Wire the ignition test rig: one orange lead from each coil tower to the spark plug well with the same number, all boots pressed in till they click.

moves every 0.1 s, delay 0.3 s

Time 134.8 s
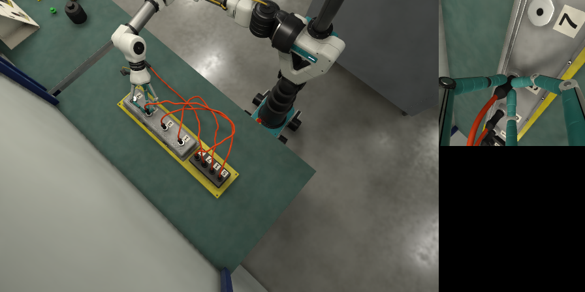C575 R412760364499584446578535552011t500485697i505503694m487507698e455701482

Rt500498500
Ri501500500
R502497502t500496500i506503501m497502500
R501490507t500495501i510506503m495504501
R501481513501500501500t500495502i511507505
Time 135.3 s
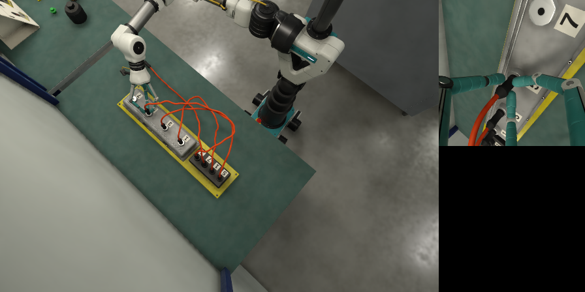C575 R412760364499584446578534552017t500481697i507504694m484508698e455701482

R501470523504499503500i509506504m496503502
R501464531507498505500t500498501m498502501
R500462539512496509500i503502501
R499465544516495511500
R498471544520494513500
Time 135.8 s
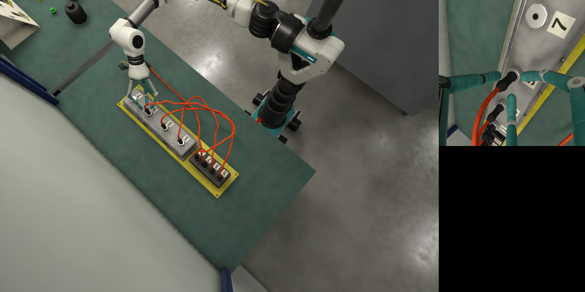C575 R411754369498585447577535554036t500475699i520511699m478512699e457700484

R497478542521494513500
R497484538522493513500
R497488535522493513500
R497492533523493512500
R497494531523493512500
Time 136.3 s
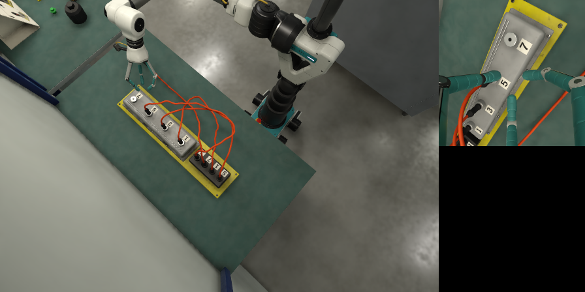C575 R410743387487593467567533566038t500474699i522513699m478513699e459699488

R497497529523493511500
R497499528523493511500
R497502527524493511500
R497505527524493510500
R498509526524494509500
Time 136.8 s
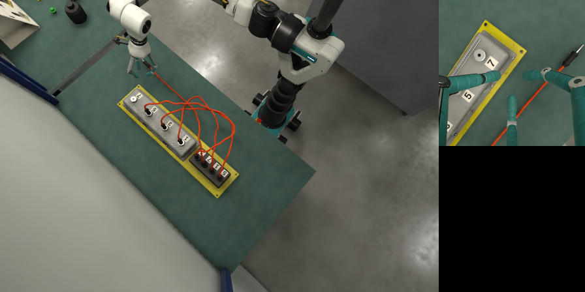C575 R407741402474596494555520581038t500474699i522513699m478513699e457698486

R498512525524494509500
R498517524524494508500
R498521523525494508500
R499527521525494507500
R499534519525494507500
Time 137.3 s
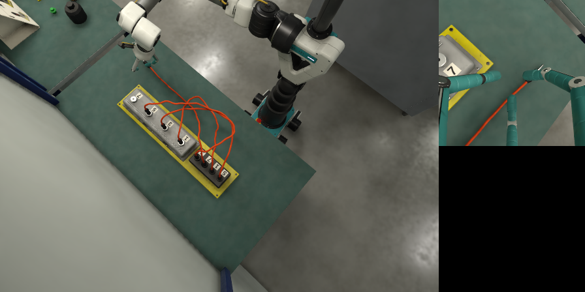C575 R404745414460589522546499589038t500474699i522513699m478513699e456697483

R500540515523495506500
R500545511521496505500e490505484
R501543507517497504500
R501537504513497503500
R502525502508498502500
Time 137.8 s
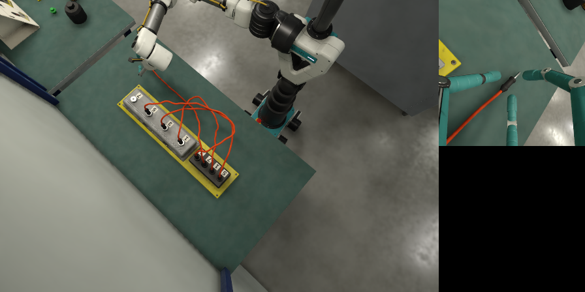C575 R402756424450574546540473588038t500474699i522513699m478513699e454699479

R502513501
hold
hold
hold
hold
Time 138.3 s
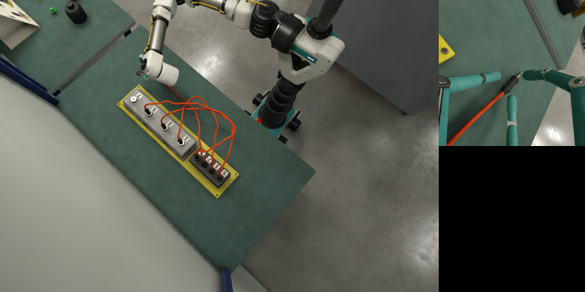C575 R402768426446564554539461584038t500474699i522513699m478513699e450701473

hold
hold
R501498500
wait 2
R500502508500498500500t500501500i498499500m502499500
R498505516500496501500t500505499i493496498m507496498
R497511524500494501500t500501500i499499500m501499500
R497515527500493501500t500505499i494497499m506497499
R497519524500494500500t500499501i503502501m497501501
R498520519500495500500t500501501i499500501m501500501
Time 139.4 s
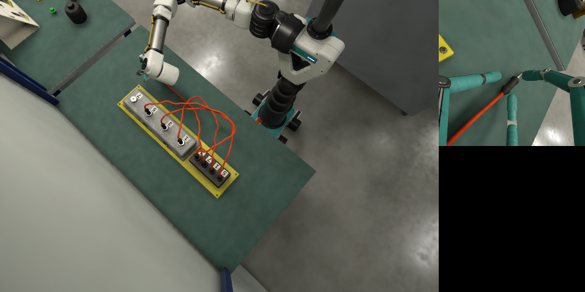C575 R402769427445564554537461584034t500476699i520511699m480512699e451701475

R499519513t500501500i498499500m501499500
R500517507t500506498i491495498m508495498
R501513503t500504500i497498500m503498500
R501508501t500502500i498499500m503499500
R501505501t500505499i495497498m506496498
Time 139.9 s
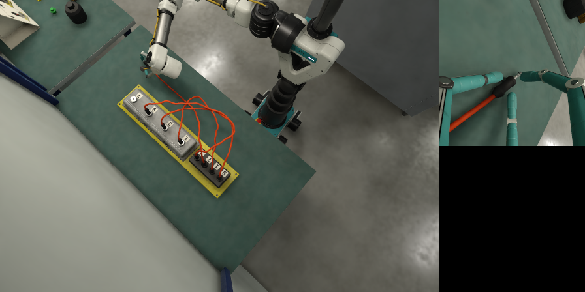C575 R400776436441564549531462587029t500478700i517510699m482510699e456702484

Rt500507497i491495496m509494496
Rt500506498
R502502501t500507498i493496498m508493497
Rt500507499
hold
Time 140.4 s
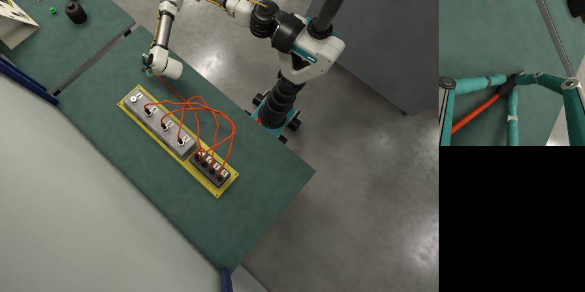C575 R399780436441564549531462587015t500484698i510506697m488508698e456702484

Ri493495498
R501500502
R501499502
hold
R502498501
R502498501
R502497501
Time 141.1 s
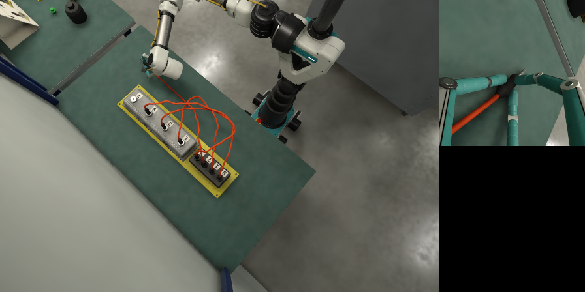C575 R399780436441564549531462587014t500485698i510506697m488508698e456702484

R501494501
R501490501t500504499i497498499m504494499
R501484500i498499499
R502481500m504494498
R502484500
R502490500
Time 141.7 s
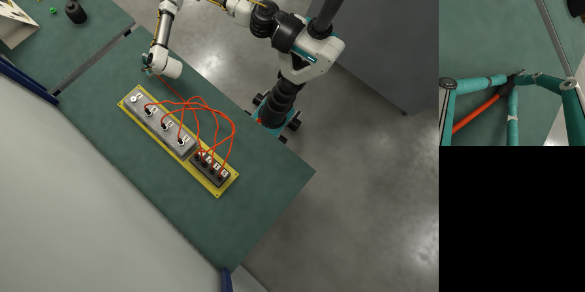C575 R399779437441564549530462587014t500484698i509505697m488508698e457702485

hold
hold
hold
hold
R501493500496500499500t500506498i496498499m507492497
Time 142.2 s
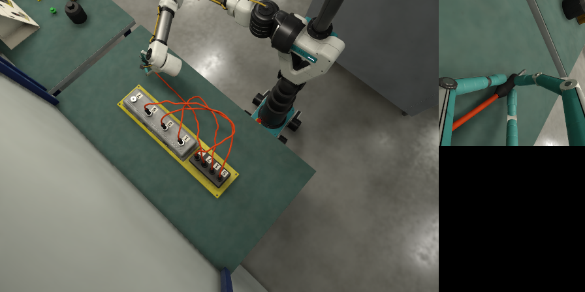C575 R399774437441564549531462587014t500484699i509505697m487507699e457702486

R500486500493501498500t500512496i490494496m514489494
R500478500488503497500t500514495i487492494m517487492
R500473499485504496500t500515495i486492494m518486492
R500470496481505495500t500515495i487492495
R500468494479505493500i488493496
R500467490478506492500e513503518
